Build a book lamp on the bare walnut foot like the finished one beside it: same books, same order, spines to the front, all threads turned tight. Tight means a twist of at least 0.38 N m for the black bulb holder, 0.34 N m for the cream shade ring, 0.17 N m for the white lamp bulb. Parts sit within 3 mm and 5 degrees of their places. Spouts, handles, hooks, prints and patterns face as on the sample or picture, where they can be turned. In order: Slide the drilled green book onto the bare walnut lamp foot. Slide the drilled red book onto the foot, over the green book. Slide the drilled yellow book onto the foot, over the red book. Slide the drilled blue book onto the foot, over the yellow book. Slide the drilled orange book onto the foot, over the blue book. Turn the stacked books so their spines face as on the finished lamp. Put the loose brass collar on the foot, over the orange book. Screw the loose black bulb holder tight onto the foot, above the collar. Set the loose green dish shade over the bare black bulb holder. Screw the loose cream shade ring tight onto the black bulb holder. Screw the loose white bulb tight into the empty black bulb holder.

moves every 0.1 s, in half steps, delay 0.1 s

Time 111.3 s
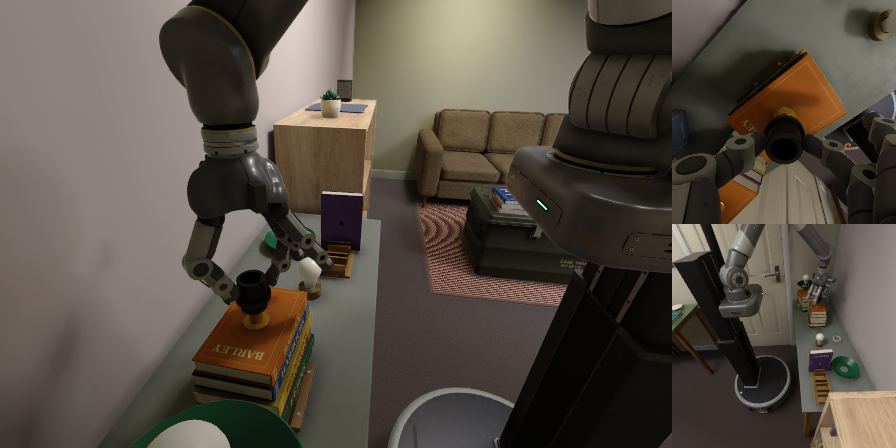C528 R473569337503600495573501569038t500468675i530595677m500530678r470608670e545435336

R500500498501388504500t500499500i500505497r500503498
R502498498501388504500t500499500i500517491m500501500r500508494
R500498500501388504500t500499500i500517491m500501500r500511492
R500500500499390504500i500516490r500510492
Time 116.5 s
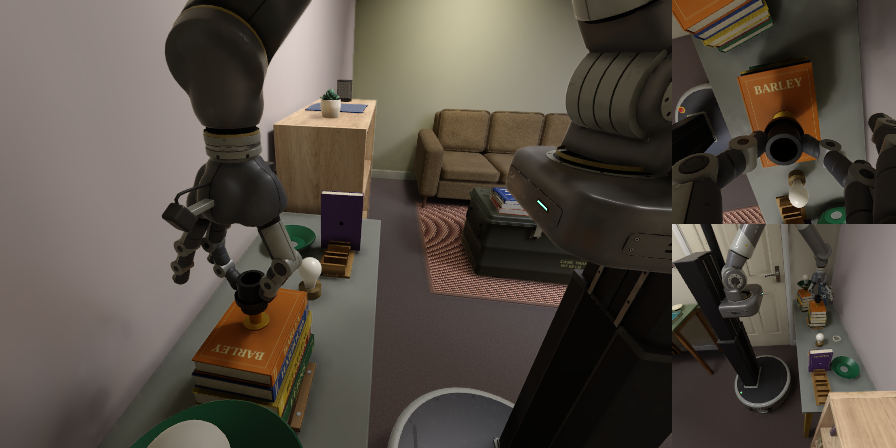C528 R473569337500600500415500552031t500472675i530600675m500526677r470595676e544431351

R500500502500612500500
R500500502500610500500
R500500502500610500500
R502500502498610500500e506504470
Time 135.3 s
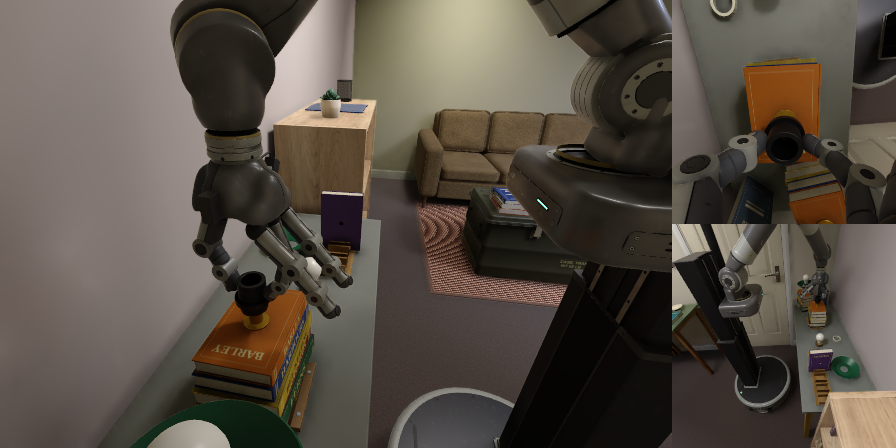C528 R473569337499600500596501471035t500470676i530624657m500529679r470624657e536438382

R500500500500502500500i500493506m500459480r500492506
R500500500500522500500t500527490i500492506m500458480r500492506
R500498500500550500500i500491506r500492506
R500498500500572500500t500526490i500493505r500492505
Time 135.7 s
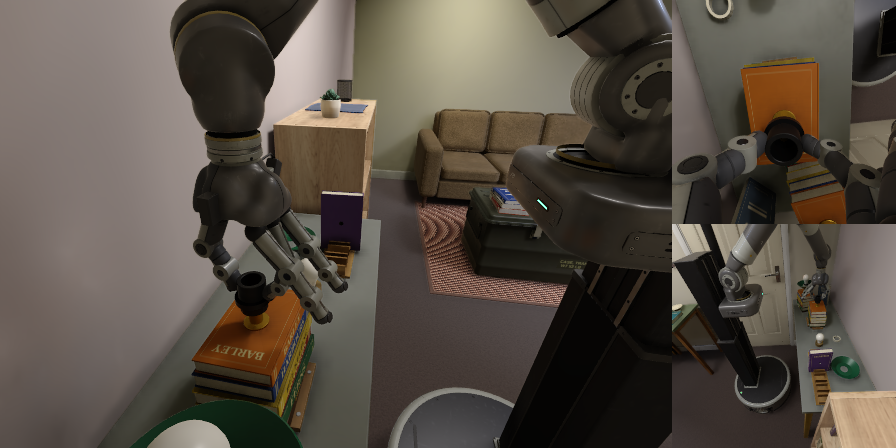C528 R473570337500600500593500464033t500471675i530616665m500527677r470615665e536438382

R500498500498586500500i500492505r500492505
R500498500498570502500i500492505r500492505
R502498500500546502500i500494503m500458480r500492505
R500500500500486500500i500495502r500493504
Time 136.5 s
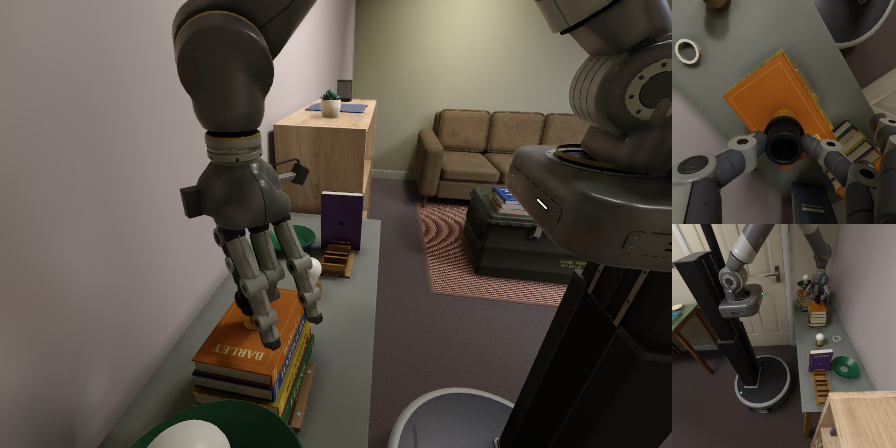C528 R473570337500600499567500425033t500471675i530599674m500527678r470599675e537437378

R500500500500506500500
R500500500500524500500i500498501
R500500500500540500500
R500500500500546500500
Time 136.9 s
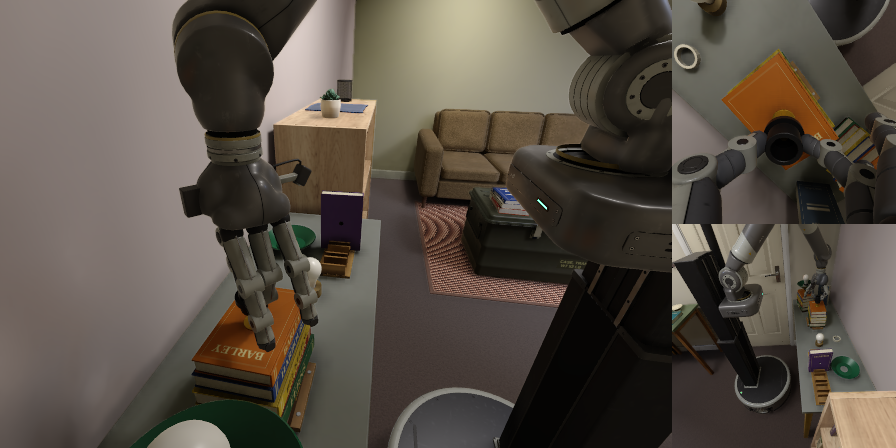C528 R473570337500600499560500420032t500471675i530596676m500527678r470597676e537436377

R500500502500546500500
R502500502502544500500
R502500502502540500500
R502500502500532500500
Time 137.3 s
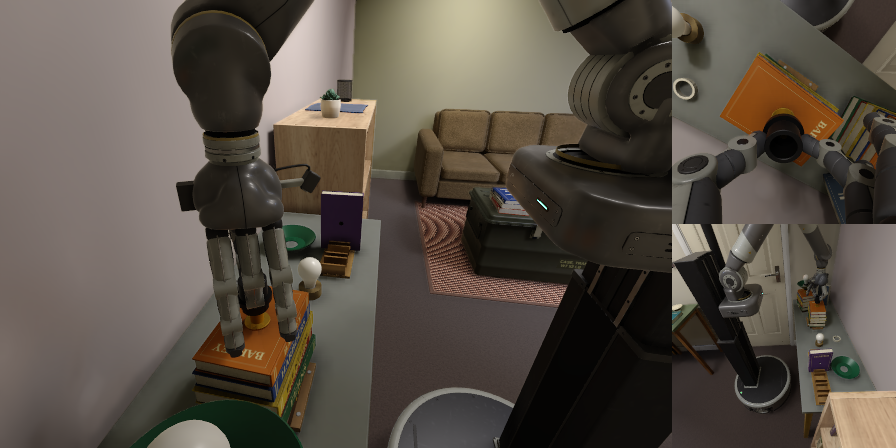C528 R473570337500600499532499405032t500471675i530595676m500526678r470597676e537436374

R504500501500524502500
hold
hold
Rt500522492m500467487r500499500
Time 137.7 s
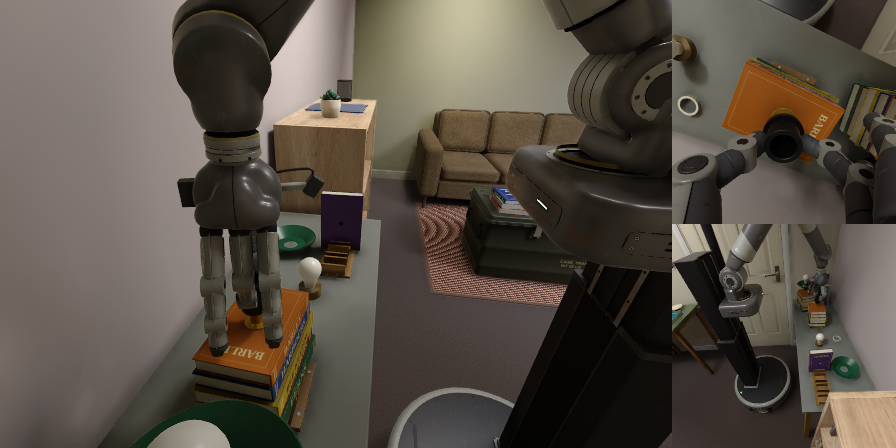C528 R473570337500600499518499402032t500471675i530595676m500526678r470597676e538435373

Rt500517496i500499500m500473491
R504500501t500495506i500498501m500497503r500497501
Rt500462508i500497501m500534507r500496502
Rt500445502i500497501m500552503r500495502
Rt500448496i500497501m500549499
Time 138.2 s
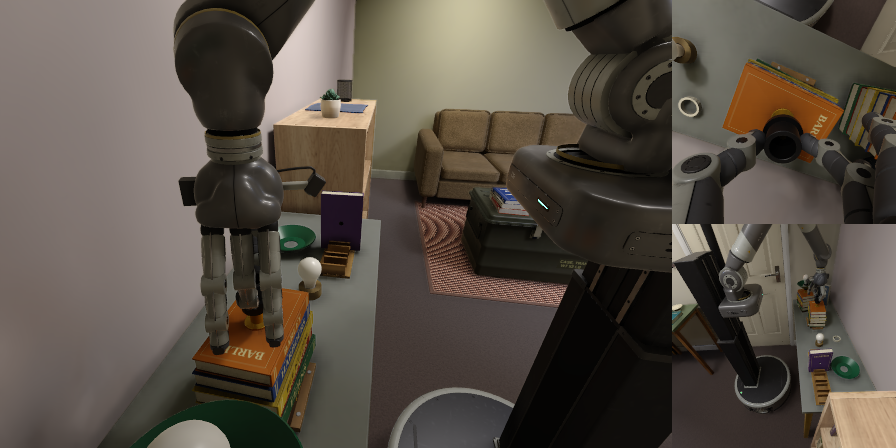C528 R474569337500600500517500401046t500462681i530593677m500532682r470594677e538435373

Rm500528496
Rt500484495m500520494
Rt500492497m500513496
Rt500497498i500497500m500505497r500497500
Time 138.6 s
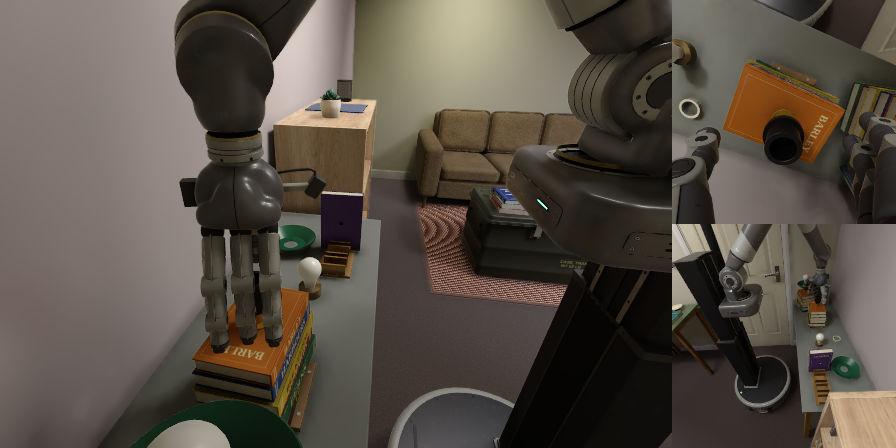C528 R474570337500600500516500401146t500413678i530591678m500582681r470591678e538435373

R500492500t500507499i500489500m500491499r500489500
R500480502t500510499i500488500m500489500r500488500
R500460508t500510499i500489499m500489499r500489499
R498444517502502502500t500508499i500489499m500489499r500489499
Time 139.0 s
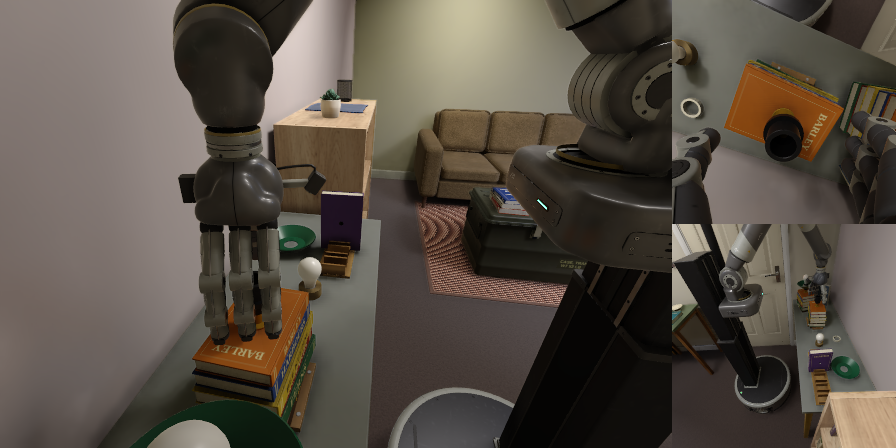C528 R473568337500600500516500401139t500417677i530581678m500580679r470580679e539434373

R495438536507506503500t500507500i500489500m500489500r500489500
R494440557511508504500t500506500i500487500m500488500r500488500
R490454578513510505500t500506500i500487500m500487500r500487500
R489472592516512507500t500507500i500488500m500488500r500488500
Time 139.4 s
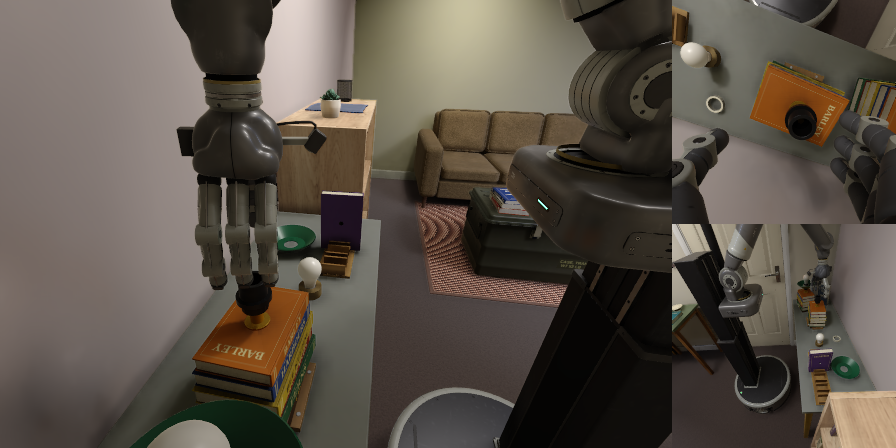C528 R472555345497600504512505401117t500426676i530567678m500566678r470567678e548427374

R491492598516512507500t500508499i500487500m500488500r500488500
R490506596516512509500t500509499i500487500m500488500r500488500
R489522599516512509500t500510500i500488500m500488500r500488500
R491536600515512505500t500511500i500488500m500488500r500488500
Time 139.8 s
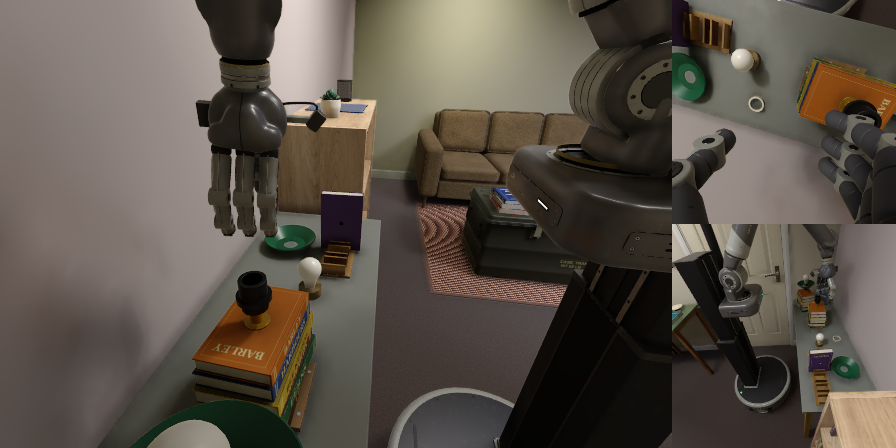C528 R470552366492598516502516401094t500434676i530551678m500551678r470552678e552425375

R493552600515510503500t500512500i500488500m500488500r500488500
R493564598515508503500t500511500i500488500m500488500r500488500
R495570597515506501500t500512500i500488500m500488500r500488500
R495570599514506499500t500512500i500488500m500488500r500488500
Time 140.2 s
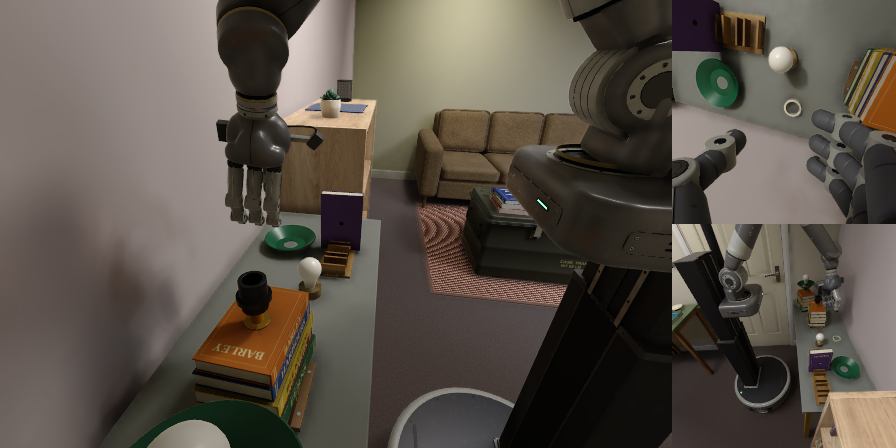C528 R468563389492596527494527404067t500447676i530537678m500537678r470538678e546429378

R495572601512504497500t500512500i500488500m500488500r500488500
R497572599511502495500t500512500i500489500m500489500r500489500
R501572600511502494500t500512500i500495500m500495500r500495500
R501572598510502492500t500512500i500496500m500496500r500496500
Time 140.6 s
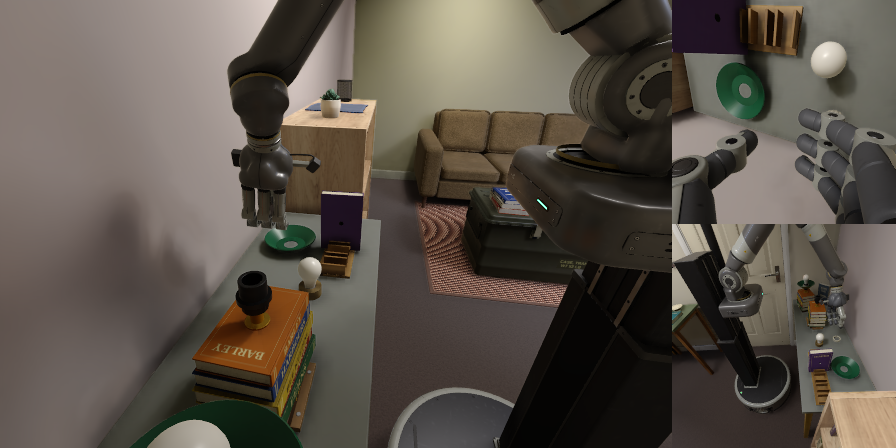C528 R468578411496593536491536407040t500460676i530523678m500523678r470523678e535439383

R499572590508500492500t500512500
R499572580507500494500t500512500r500498500
R501566559507500496500t500505498i500497499m500496499r500496499
R501558541505500497500t500502500i500500501m500499500r500499500
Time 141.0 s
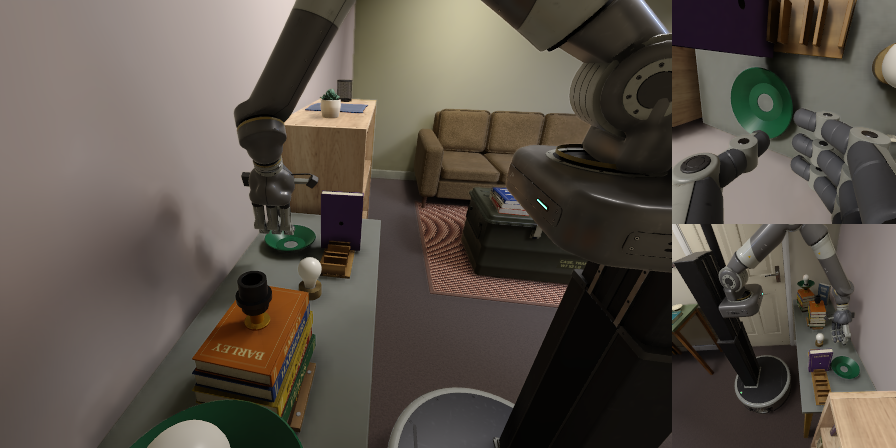C528 R468594431502591542493542409023t500473676i530519678m500519678r470520678e526453390

R498542521t500503499i500499500m500499500r500499500
R500528508t500511497i500495499m500496499r500496499e490522510
R500512502t500503500i500501499m500501500r500501500
Rt500504499i500498499m500498499r500498499
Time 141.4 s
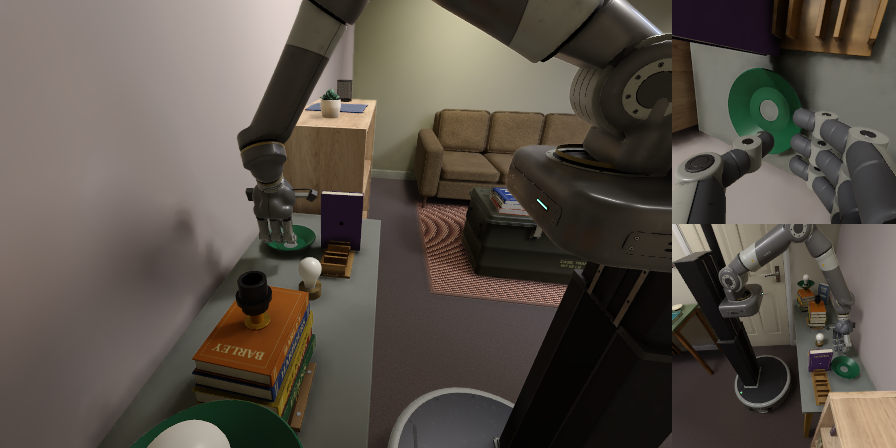C528 R468604437504590544493544410015t500479675i530517678m500517678r470517678e521461392

Rt500497502i500503501m500503501r500502501
Rr500502501
hold
R500506500m500501500r500501500
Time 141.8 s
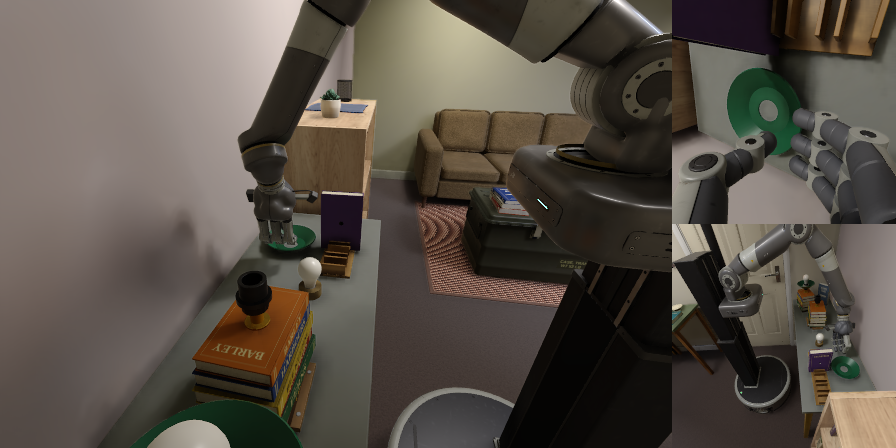C528 R468604438503590544493544410015t500479675i530518678m500518678r470518678e521462393

R500512500
R502522500
R502532500
R500540500
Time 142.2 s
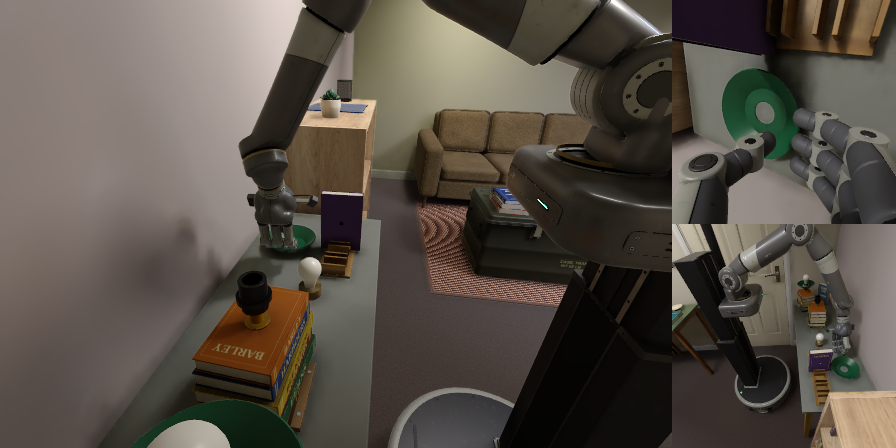C528 R468608437503590544493544410016t500479676i530518678m500519678r470519678e520464393

R500544500
R500540502
R501532504
R500524508
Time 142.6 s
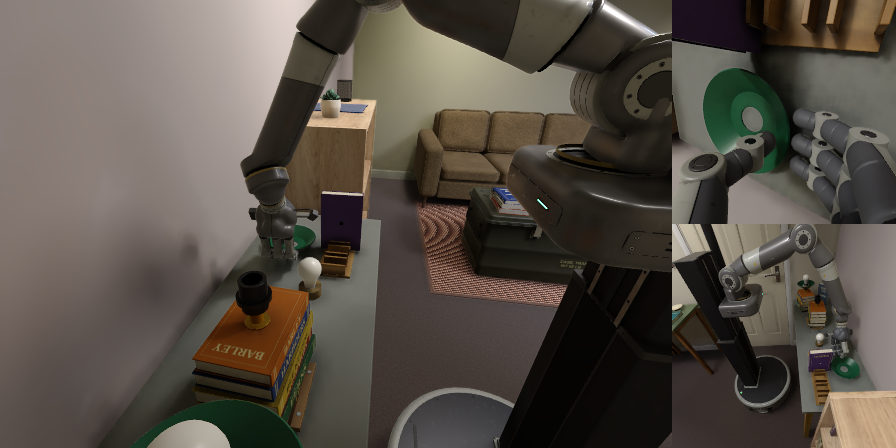C528 R468617438503590544493544410016t500479676i530518678m500519678r470519678e517471393

R501516514
R501510516
R501504516
R501502512
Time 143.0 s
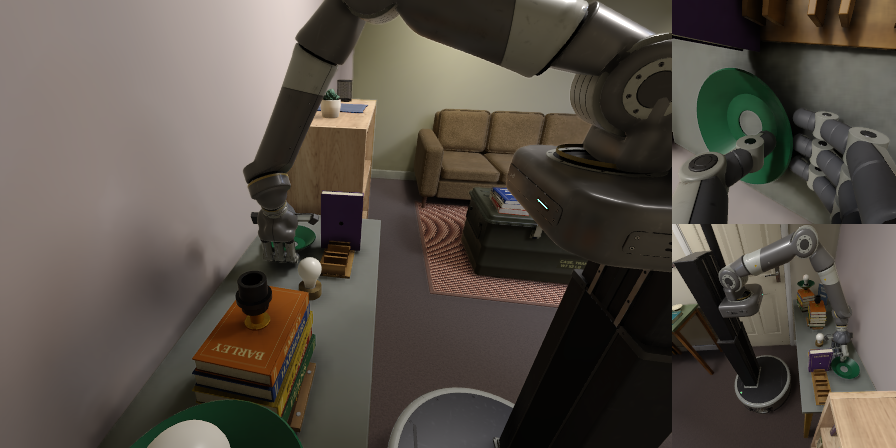C528 R468621441503590544493544410016t500479676i530518678m500519678r470519678e516474394

R502502508
hold
Ri500501500
Rt500505500i500495500m500495500r500495500
hold
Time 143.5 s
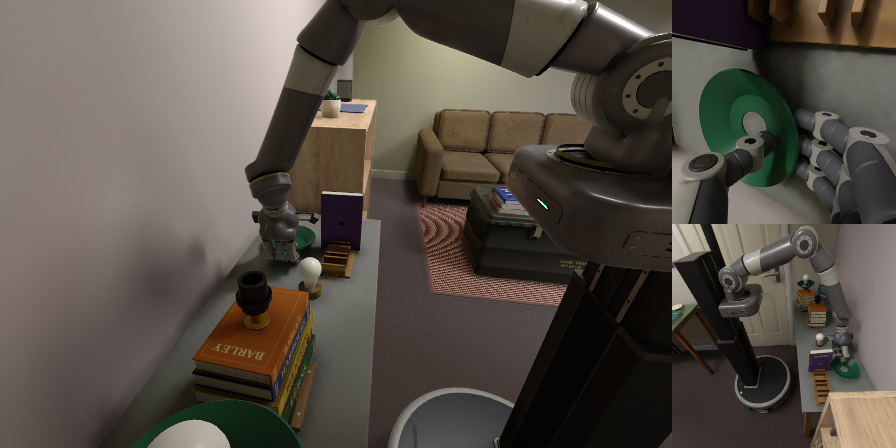C528 R469621442503590544493544410016t500479676i530518678m500519678r470519678e516475395

Rt500505500i500495500m500495500r500495500
Rt500505500i500495500m500495500r500495500
Rt500505500i500495500m500495500r500495500
Rt500505500i500495500m500495500r500495500
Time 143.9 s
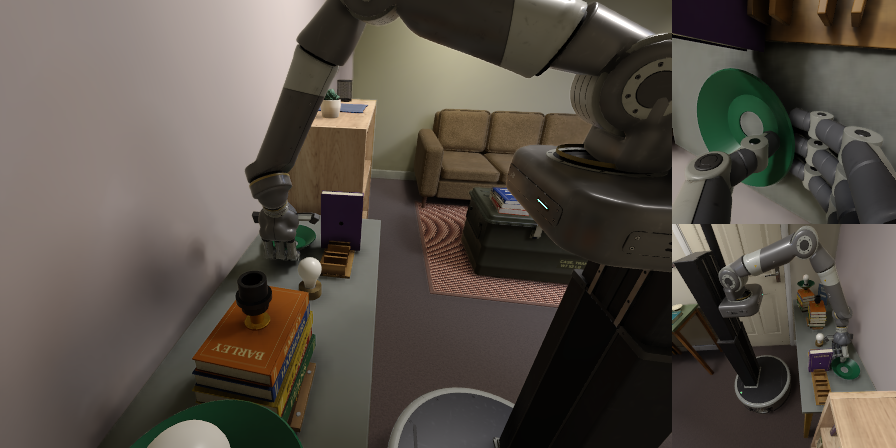C528 R469621442503590544493544410006t500484676i530513678m500514678r470513678e516475395

Rt500505500i500495500m500494500r500495500
Rt500504498i500498499m500497498r500498499
Rt500510495i500496498m500493497r500496498
Rt500516491i500493496m500491495r500494496
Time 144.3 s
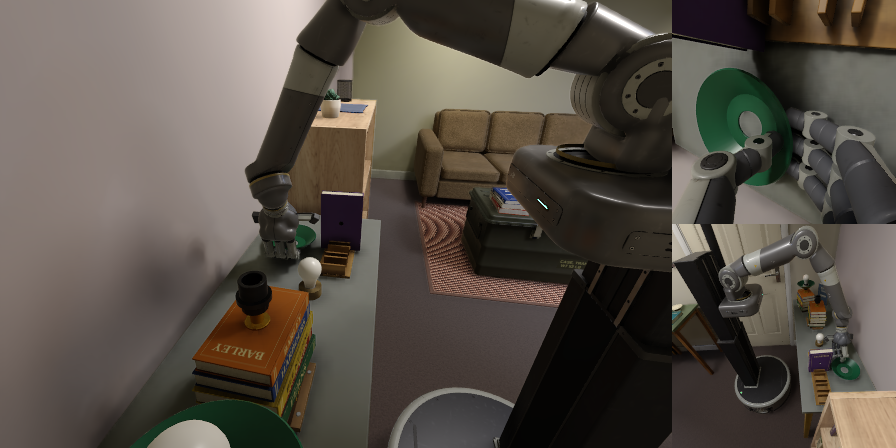C528 R469621442503590544493544410000t500487676i530508678m500511679r470508678e516475395

Rt500515492m500490495
Rt500515493i500493497m500489496r500494498
Rm500489496r500494498
hold
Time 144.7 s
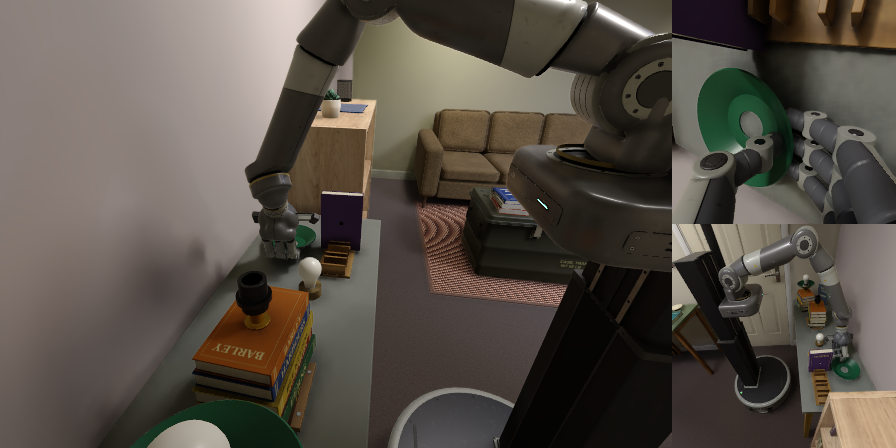C528 R469621442503590544493544410000t500489675i530507677m500511678r470507677e516475395

hold
R500486500504500499500
R500470500508500500500
R499442496516500499500
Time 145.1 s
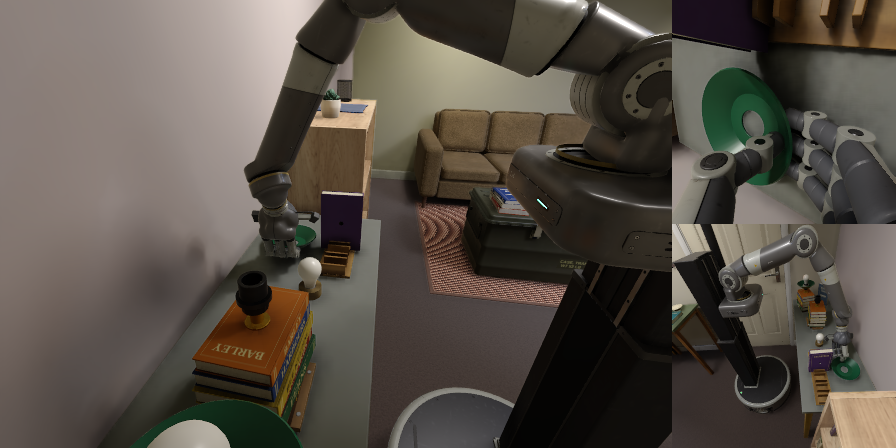C528 R469619442503589546494546411000t500489675i530506677m500510678r470507677e516474394

R499416496524500497500
R499394496532500497500
R500386492534500497500
R497388478534496499500
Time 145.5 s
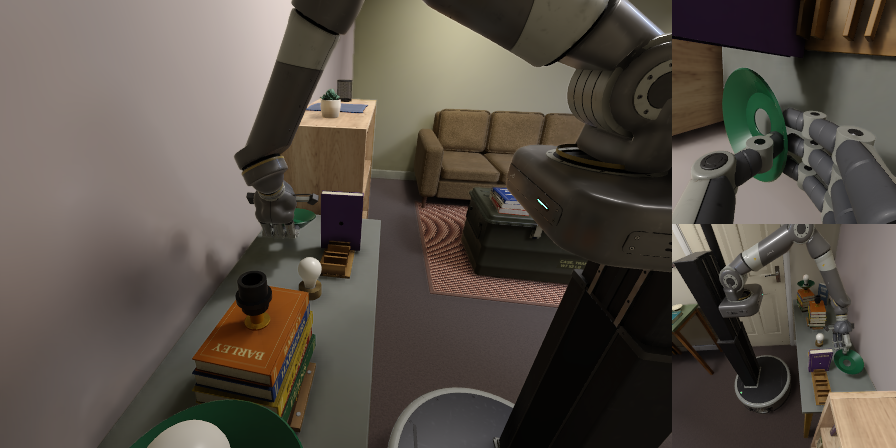C528 R468599442504579562495562422000t500489675i530506677m500510678r470506677e517464381

R496398464533490499500
R496412442528484498500e525460419
R496424423522480497500
R498438406518474498500
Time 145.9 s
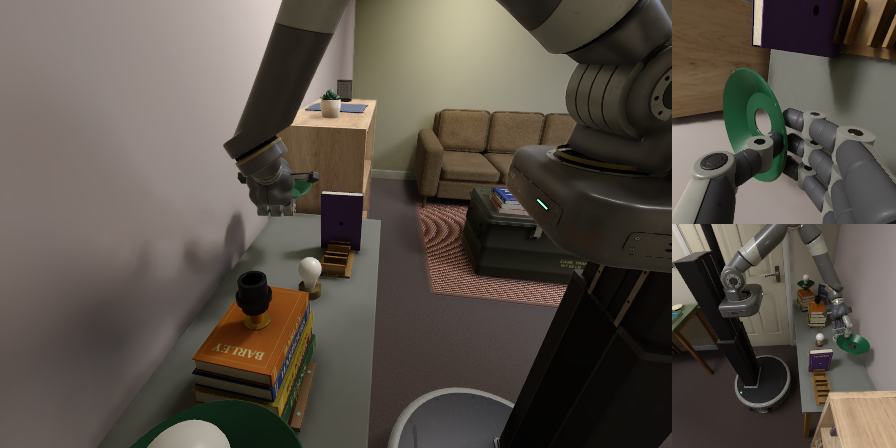C528 R467578432497564577502577436000t500489675i530506677m500510678r470506677e522454362

R503446393514470497500
R508452388512470497500
R513456391510472498500
R517460392507472496500
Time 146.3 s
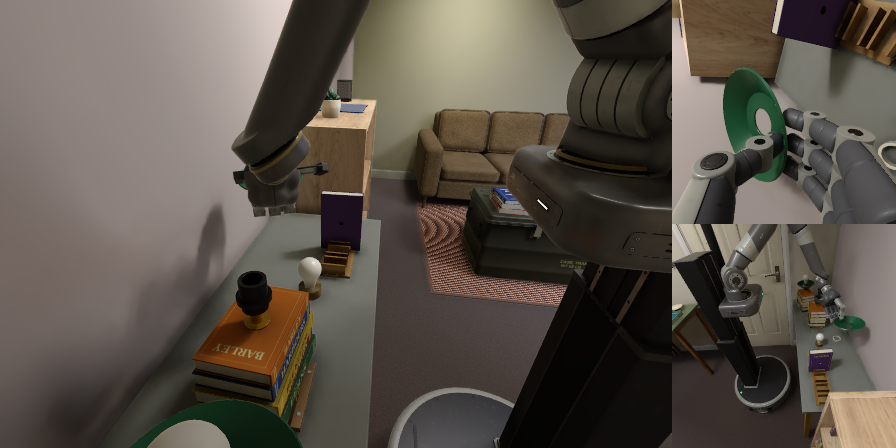C528 R468566409480557580516582446000t500489675i530506677m500510678r470506677e532444346

R523462389505474495500
R529468387501476496500
R534472390499476496500
R535478390499476496500
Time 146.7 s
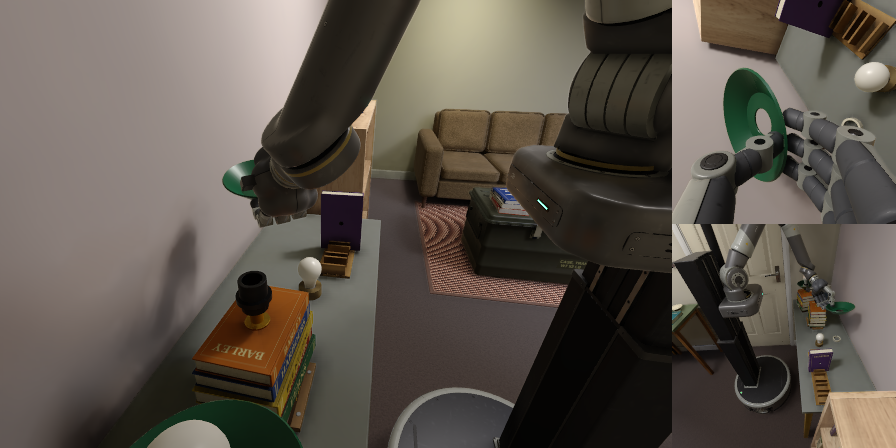C528 R473558383465556575529583452000t500489675i530506677m500510678r470506677e545434337

R537482390497476497500i500495498m500489495r500495498
R539486387495476497500
R541488389493476497500
R542494391491476498500
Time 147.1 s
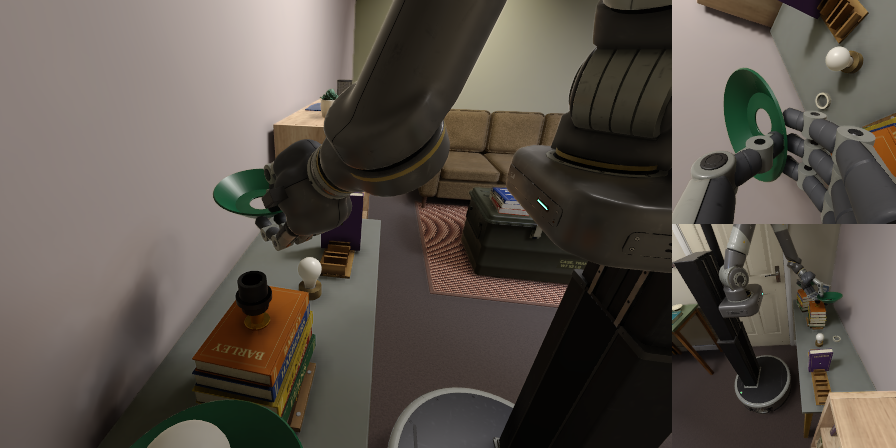C528 R482554358453559566540581457000t500489675i530506677m500510678r470506677e557428333

R542498391491476498500
R537504398491478498500
R534512411492480500500
R526518433492484500500
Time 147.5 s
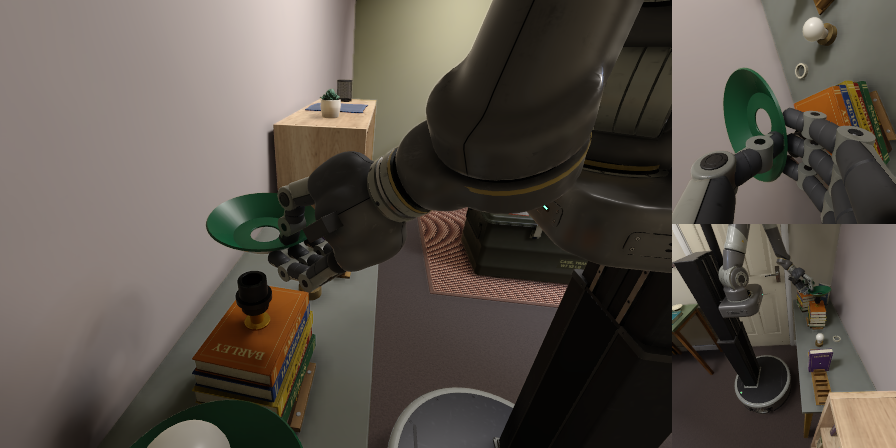C528 R490554334443563552549577459000t500489675i530506677m500510677r470506677e566424331

R519520455494490499500
R509518476
R502514489500498498500
hold
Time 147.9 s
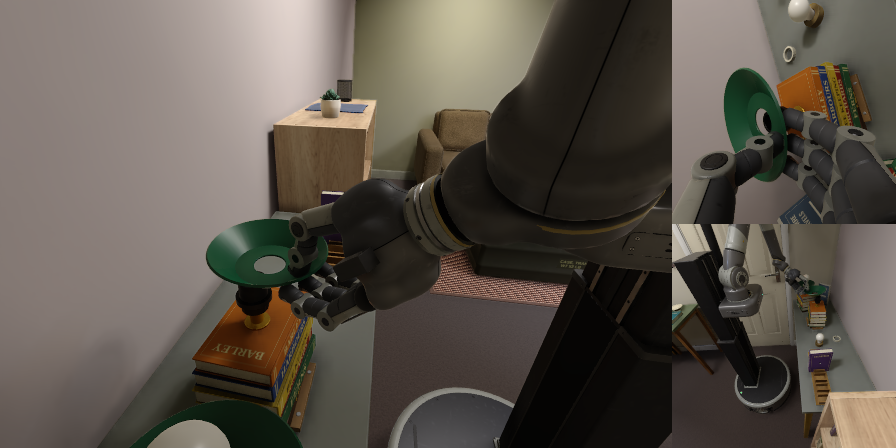C528 R494558325440565547551576460000t500489675i530506677m500510677r470506677e567425327

hold
hold
hold
R494502501498500500500
